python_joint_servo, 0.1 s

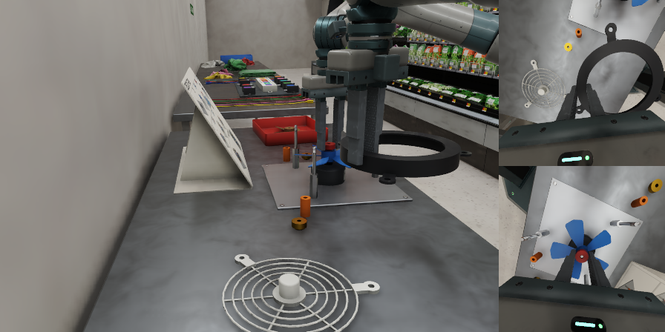R joints 112 16 -109 99 -70 75 132, 571 -11 919, 0 0 -100, 81 58 0, 31. L joints 122 58 -106 122 -71 91 21, 483 304 991, 1 1 -100, -65 -76 -1, 23. Torso joints 592. Camera 469 959 1189, 29 -90 -32, -96 -29 -3
right.servo_j([1.963, 0.272, -1.906, 1.732, -1.228, 1.302, 2.296])
right.gripper.move(0.031)
left.servo_j([2.128, 1.004, -1.848, 2.129, -1.231, 1.589, 0.374])
left.gripper.move(0.023)
torso.move(0.592)

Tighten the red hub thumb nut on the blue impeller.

right.servo_j([1.964, 0.272, -1.908, 1.731, -1.227, 1.302, 2.305])
right.gripper.move(0.000)
left.servo_j([2.128, 1.005, -1.847, 2.128, -1.229, 1.589, 0.373])
left.gripper.move(0.000)
